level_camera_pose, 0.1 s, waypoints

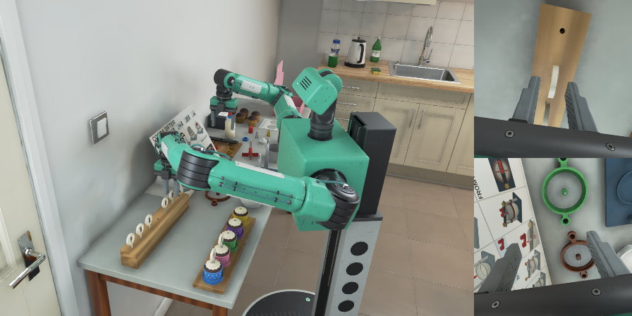R -33 688 1617, -1 100 0, 96 1 -29, 77. L -211 816 1261, 0 100 -1, 94 -1 -33, 30. Camera 930, 2 47 89, 100 -4 0
R492672654499600500596501471077 L447704565500600499594499467030

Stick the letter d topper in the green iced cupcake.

R492672654499600499596500471077 L447707565500600499594499467030
